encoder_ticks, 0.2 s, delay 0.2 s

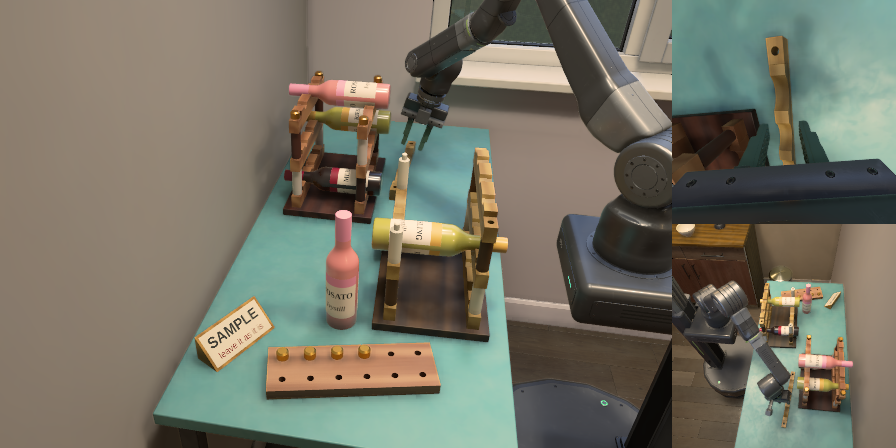R joints 42 57 69 13 43 -136, 508 -447 78, 24 -2 -97, -97 7 -24, 36. Torso joints 485. Base. Camera 452 985 757, 15 -82 -55, -98 -19 1
2528,2700,2831,2190,2542,495,36,485,0,0,2048

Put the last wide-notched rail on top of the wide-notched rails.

2521,2757,2810,2196,2503,495,36,485,0,0,2048
